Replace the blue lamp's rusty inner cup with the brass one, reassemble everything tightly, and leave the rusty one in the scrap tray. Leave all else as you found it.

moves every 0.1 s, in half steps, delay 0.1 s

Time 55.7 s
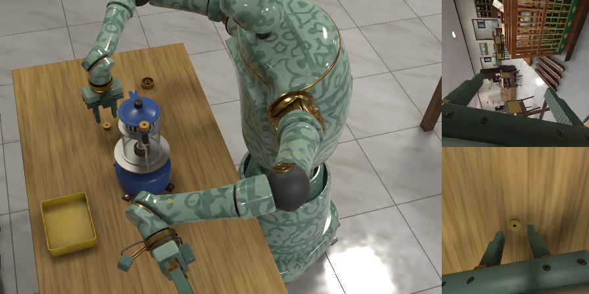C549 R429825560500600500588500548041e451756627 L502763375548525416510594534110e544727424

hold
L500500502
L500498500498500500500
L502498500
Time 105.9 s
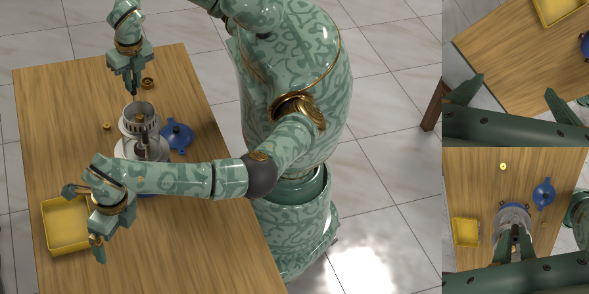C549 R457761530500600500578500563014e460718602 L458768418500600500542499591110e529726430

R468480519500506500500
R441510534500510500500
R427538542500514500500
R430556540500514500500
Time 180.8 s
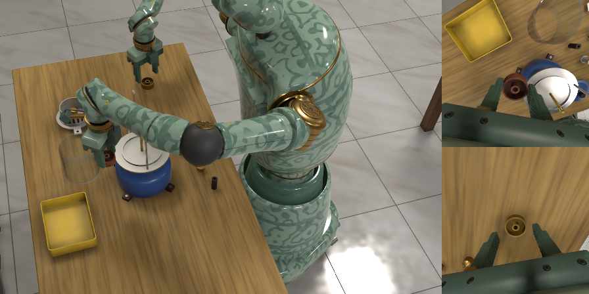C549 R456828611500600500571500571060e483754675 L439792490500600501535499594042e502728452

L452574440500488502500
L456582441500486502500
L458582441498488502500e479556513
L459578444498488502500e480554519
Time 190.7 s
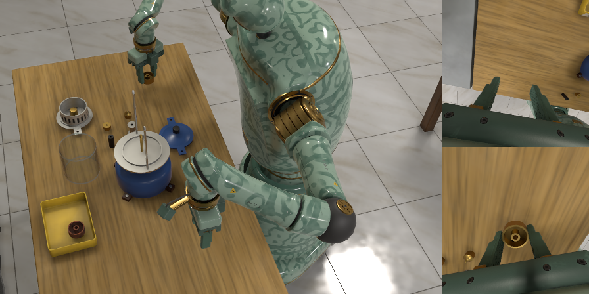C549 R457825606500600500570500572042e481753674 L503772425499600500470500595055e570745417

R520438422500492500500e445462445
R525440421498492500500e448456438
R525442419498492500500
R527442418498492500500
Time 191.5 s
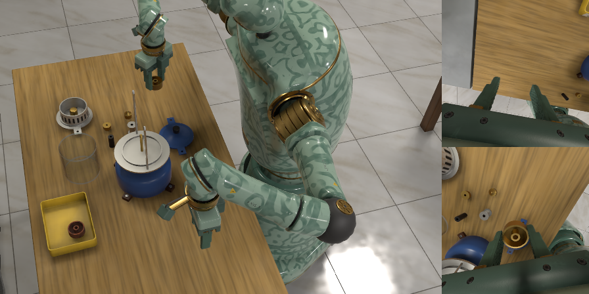C549 R467798570500600500561500579042e459736644 L503772425499600500470500595055e570745417

R520446414500492500500
R516448411498494500500
R510452410498494500500
R503460407498492500500
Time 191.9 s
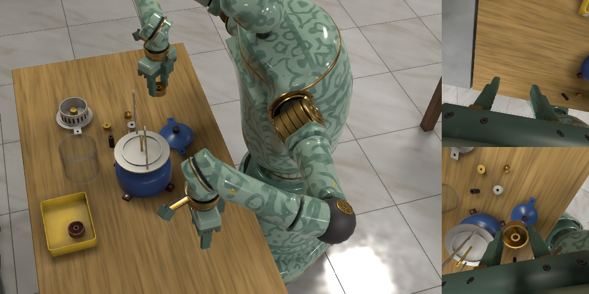C549 R471786551500600500556500583042e455728624 L503772425499600500470500595055e570745417

R497470406498492500500
R487482406498492500500
R475494404498492502500
R464512408498492502500
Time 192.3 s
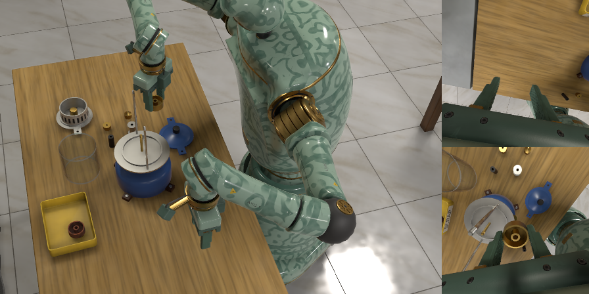C549 R470781530501600500551499586042e456724604 L503772425499600500470500595055e570745417

R460526419498494502500
R467536445500496502500
R479534472
R490522490498498502500
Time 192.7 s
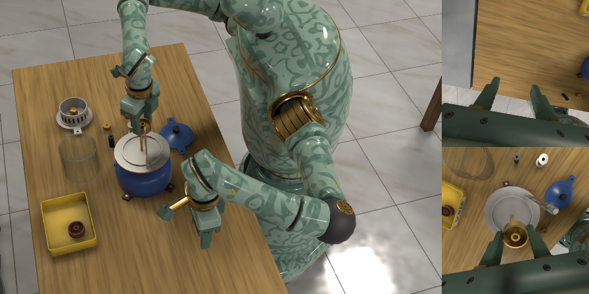C549 R463787514500600501548499588042e458727587 L503773425499600500470500595055e570745417

hold
hold
hold
R500500502
R498504502
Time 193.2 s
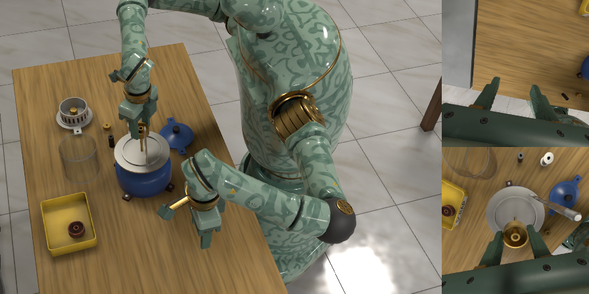C549 R462789514500600500547500588042e458729586 L503772425499600500470500595055e570745417

R498508502
R500508502
R502508500
R502510500
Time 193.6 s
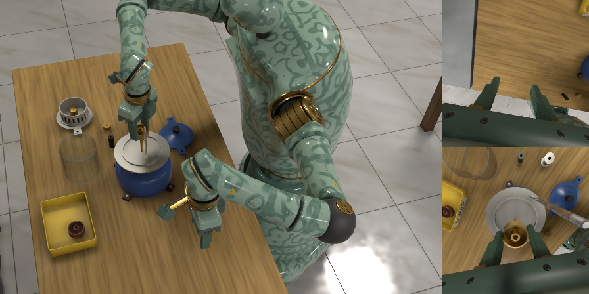C549 R461790514500600500547500588042e457730586 L503772425499600500470500595055e570745417

R502510500
R500508502
R500508502
R502510500
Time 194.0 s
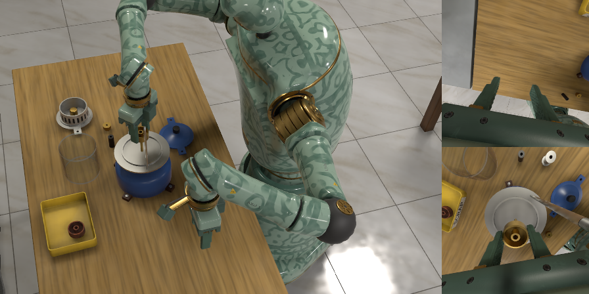C549 R462792514500600500547500588042e457731586 L503772425499600500470500595055e570745417

R502510500
hold
R500500500
hold
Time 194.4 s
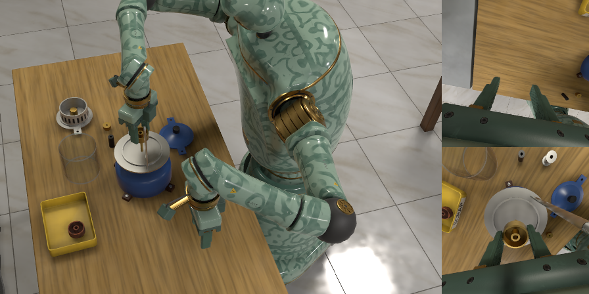C549 R461793514499600499547501588042e457732586 L503772425499600500470500595055e570745417

hold
hold
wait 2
R504502501
R504504501500500500500
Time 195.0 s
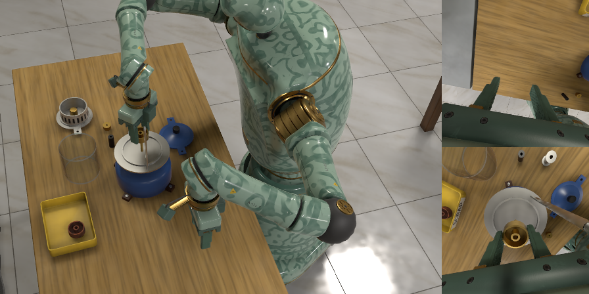C549 R461793514500600500547500588042e457732586 L503772425499600500470500595055e570745417

hold
hold
hold
hold
R500522500
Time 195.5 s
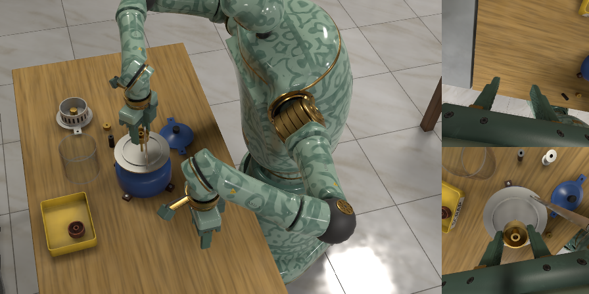C549 R462794514500600500547500588042e457732586 L503772425499600500470500595055e570745417

R500546500
R502552500
R502546500
R502534502
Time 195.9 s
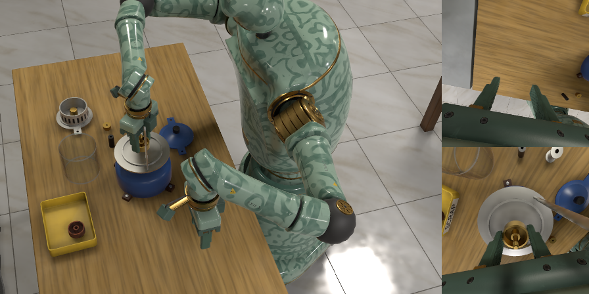C549 R462803514500600500547500588042e456737585 L503772425499600500470500595055e570745417

R502522502
R500510500
hold
hold
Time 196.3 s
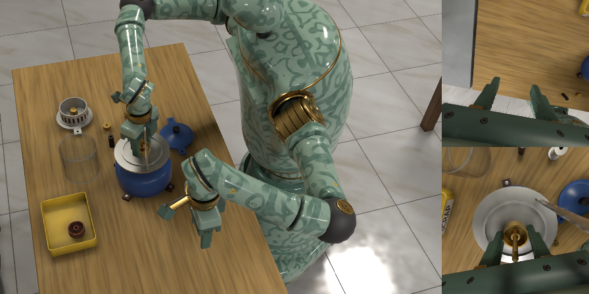C549 R462807514500600500547500588042e455740585 L503772425499600500470500595055e570745417

R500500500
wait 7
R500498500500500500513
hold
hold
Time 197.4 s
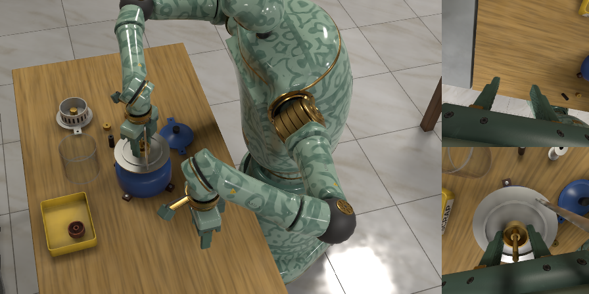C549 R462807514500600500547500588055e455740585 L503772425499600500470500595055e570745417

hold
hold
R502486500
R502462500
R502444500
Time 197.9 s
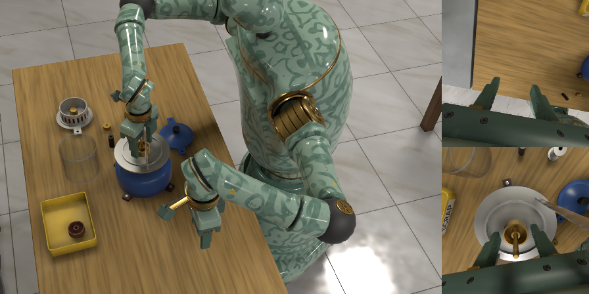C549 R462805514500600500547500588055e455739585 L503772425499600500470500595055e570745417

R500432502
R505430505
R515434509
R514436525
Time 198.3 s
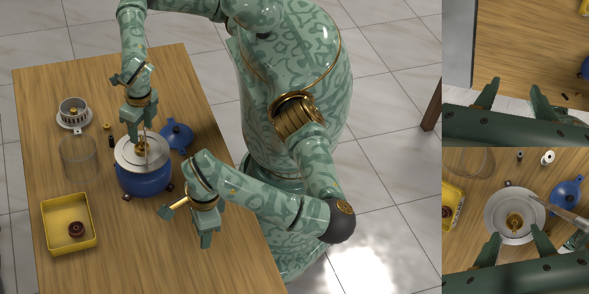C549 R463790514500600500547500588055e457731587 L503772425499600500470500595055e570745417

R508432546
R485444562
R453468571
R430494571
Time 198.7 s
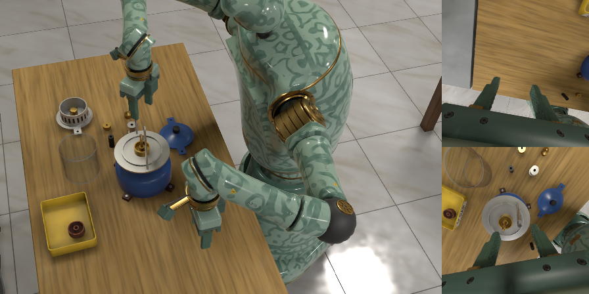C549 R461777525500600500547501588055e458722596 L503772425499600500470500595055e570745417

R423514565500500500489
R422530559
R423540555
R429550554502500500500
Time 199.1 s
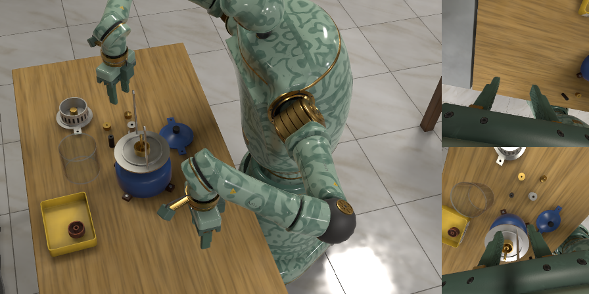C549 R444782539500600499547501588044e456724610 L503772425499600500470500595055e570745417

R436560551
R451572548
R467584547
R495588540
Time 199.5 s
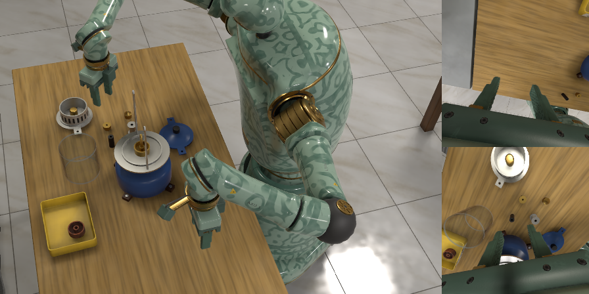C549 R431797550500600500547500588044e453732618 L503772425499600500470500595055e570745417

R525588531
R551580521
R571570513
R572556507
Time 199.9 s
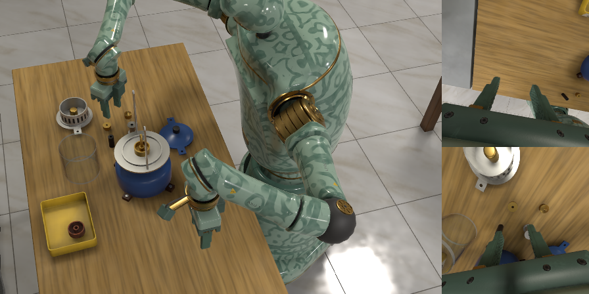C549 R438816556500600500547500588044e452742625 L503772425499600500470500595055e570745417

R563540501
R541522499
R518508501
hold
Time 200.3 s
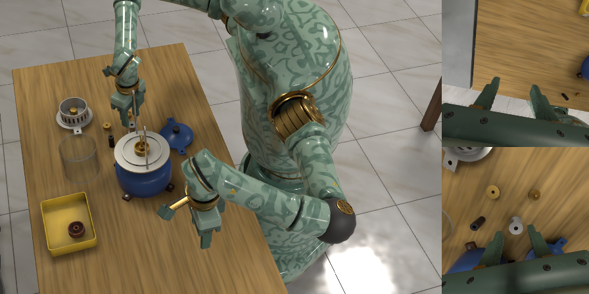C549 R449823557500600500547500588044e451747626 L503772425499600500470500595055e570745417

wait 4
R500498500
hold
hold
R500518500
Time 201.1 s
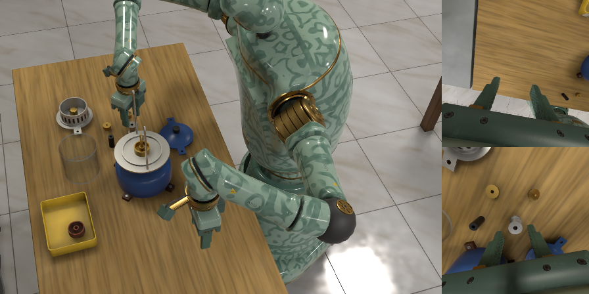C549 R449823557500600500547500588044e451747626 L503772425499600500470500595055e570745417

R500538500
R500540502
R502530500
R502516500
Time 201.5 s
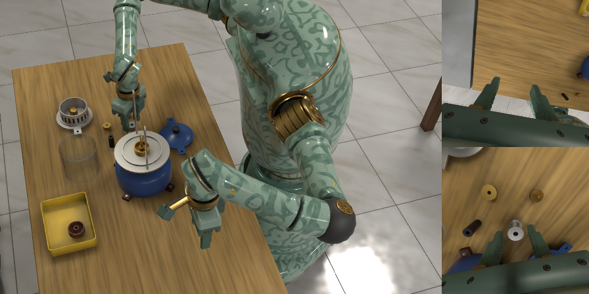C549 R449829557500600500547500588044e451751626 L503772425499600500470500595055e570745417

hold
hold
R502498500500500500460
R502500500500500500460
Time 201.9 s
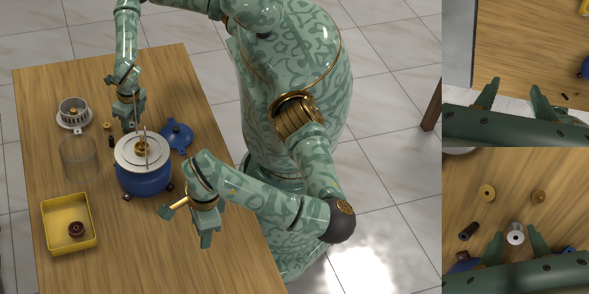C549 R449832557500600500547500588044e450752625 L503772425499600500470500595055e570745417

R500500500500500500472
hold
hold
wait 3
R506480499
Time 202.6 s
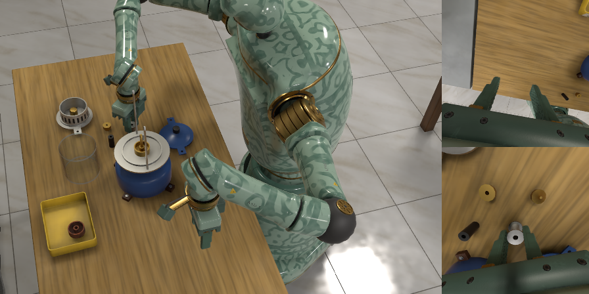C549 R449832557500600500547500588026e450752625 L503772425499600500470500595055e570745417

R514458499
R534440492
R556430484
R565428477
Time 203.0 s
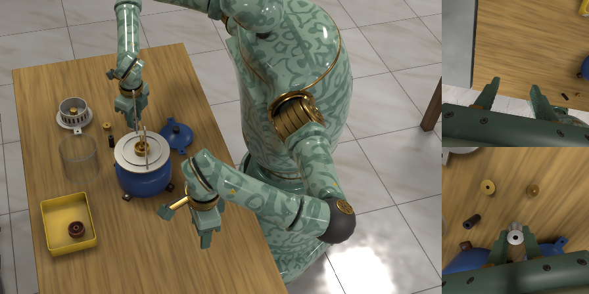C549 R452824556500600500547501588026e451748626 L503772425499600500470500595055e570745417

R564426475
R560424470
R557424464
R549422456
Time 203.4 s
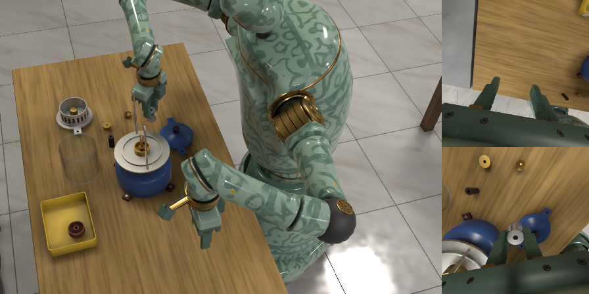C549 R468805549500600500547500588026e452736618 L503772425499600500470500595055e570745417

R538424448
R523428439
R507432430
R486446422
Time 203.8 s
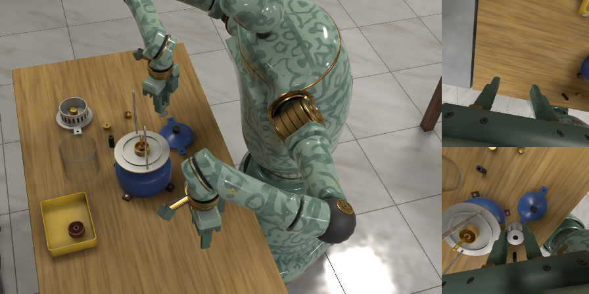C549 R475790539500600500547500588026e454729608 L503772425499600500470500595055e570745417

R468458419
R452476420
R444490427
R456508451
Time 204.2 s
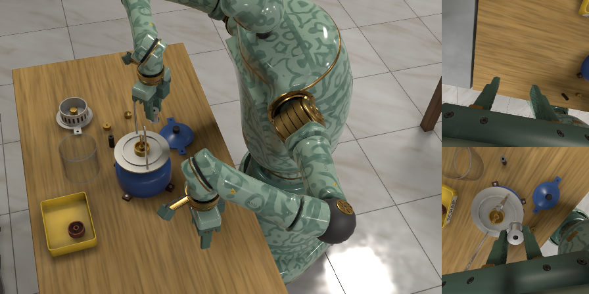C549 R468781521501600501547499588026e458724593 L503772425499600500470500595055e570745417

R472520475
R487516492
R496506499
hold
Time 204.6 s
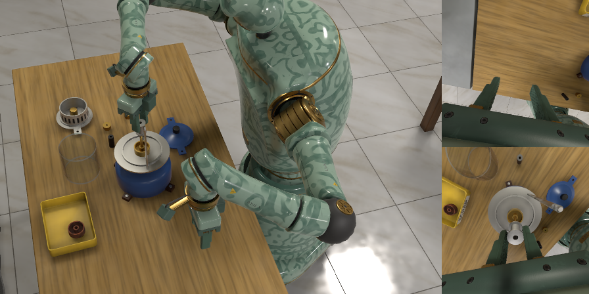C549 R462784514500600500547500588026e459726586 L503772425499600500470500595055e570745417

hold
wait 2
R500502502
R500508502
R500510502
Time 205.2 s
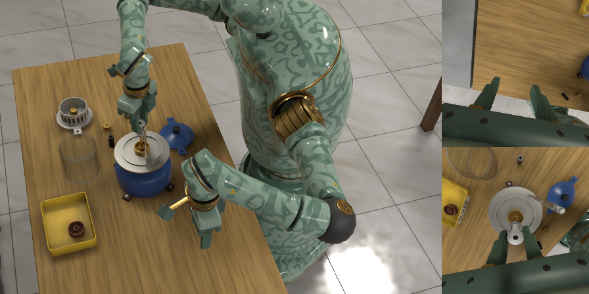C549 R462784514500600500547500588026e459727586 L503772425499600500470500595055e570745417

R500510500
R502508500
R502508500
R500508500
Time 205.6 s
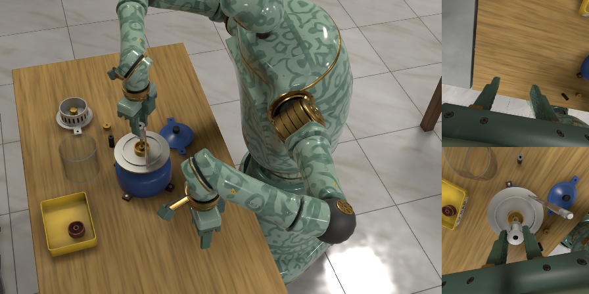C549 R462787514500600500547500588026e458728586 L503772425499600500470500595055e570745417

R500510502
R502510502
R502508500
R502508500
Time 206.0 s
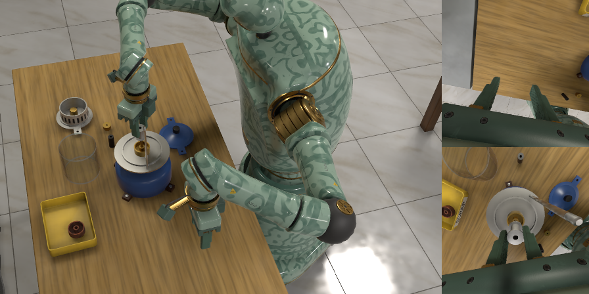C549 R461789514500600500547500588026e458729586 L503772425499600500470500595055e570745417

hold
hold
hold
hold
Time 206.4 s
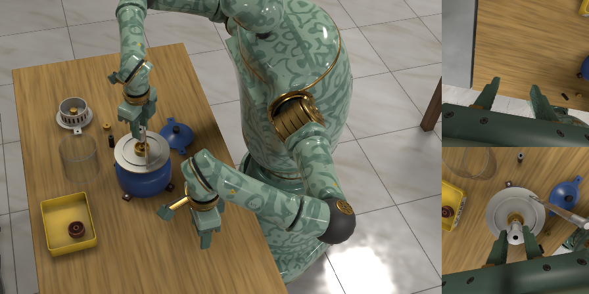C549 R462790514500600500547500588026e458730586 L503772425499600500470500595055e570745417

hold
R500514500
R502530500
R502532500
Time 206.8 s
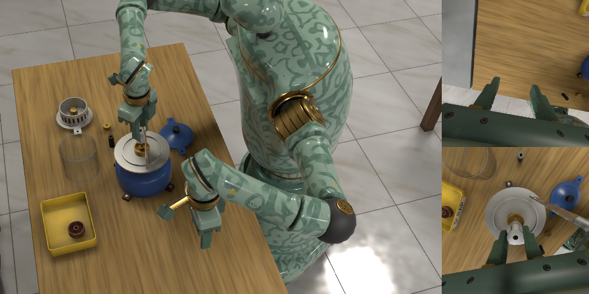C549 R462792514500600500547500588026e457731586 L503772425499600500470500595055e570745417

R500524502
R500518502
R502514502
R502506500
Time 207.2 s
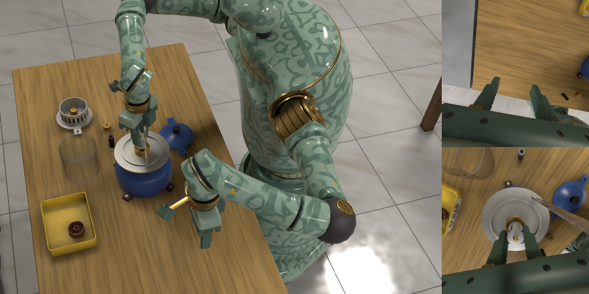C549 R461798514500600500547500588026e456734586 L503772425499600500470500595055e570745417

hold
hold
R502502500500500500513
hold
R500500500
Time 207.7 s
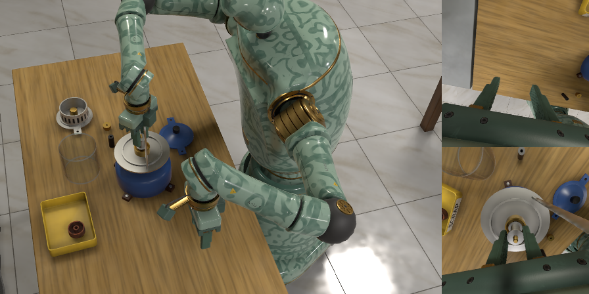C549 R462798514500600500547500588038e456735586 L503772425499600500470500595055e570745417

hold
R502484500
R502460500
R507442507
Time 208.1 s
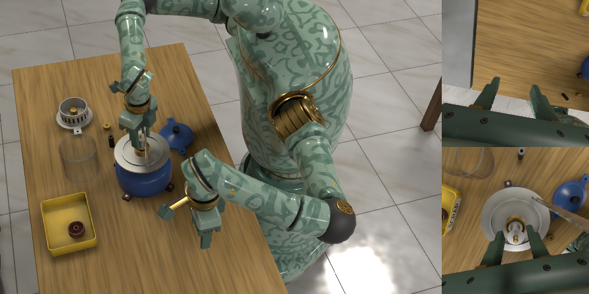C549 R462797514500600500547500588039e456734586 L503772425499600500470500595055e570745417

R519438520500504500500
R531438542500508500500
R537442566500510500500
R531458585500512500500
